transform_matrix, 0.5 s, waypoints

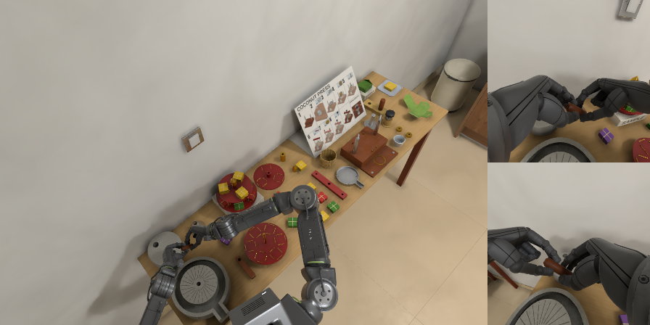R 553 -16 1010, 1 75 -67, 100 -1 0, 12, tips 12 25 104, 20 48 106, 6 49 105, -8 36 47, -18 35 42. L 549 10 1027, 9 -72 -69, -100 -6 -6, 9, tips 13 -26 104, 21 -47 106, 5 -47 105, -9 -35 47, -19 -35 43. Base. Camera -59 49 2257, 49 -31 -81, -65 -75 -11
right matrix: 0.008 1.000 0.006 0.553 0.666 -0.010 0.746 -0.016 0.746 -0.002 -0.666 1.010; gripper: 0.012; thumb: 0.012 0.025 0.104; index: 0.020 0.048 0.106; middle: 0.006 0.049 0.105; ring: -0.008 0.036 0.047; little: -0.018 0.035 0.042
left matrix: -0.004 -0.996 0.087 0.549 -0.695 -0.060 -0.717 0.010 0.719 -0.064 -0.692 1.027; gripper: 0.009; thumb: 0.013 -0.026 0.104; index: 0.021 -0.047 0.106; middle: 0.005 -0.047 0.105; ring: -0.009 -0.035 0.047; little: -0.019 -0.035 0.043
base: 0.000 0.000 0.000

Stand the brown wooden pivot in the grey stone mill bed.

right gripper: 0.019; thumb: 0.012 0.021 0.105; index: 0.020 0.052 0.106; middle: 0.006 0.053 0.105; little: -0.018 0.034 0.043
left matrix: -0.005 -0.996 0.087 0.549 -0.695 -0.059 -0.716 0.010 0.719 -0.064 -0.692 1.027; gripper: 0.000; thumb: 0.014 -0.037 0.101; index: 0.019 -0.041 0.104; middle: 0.005 -0.043 0.104
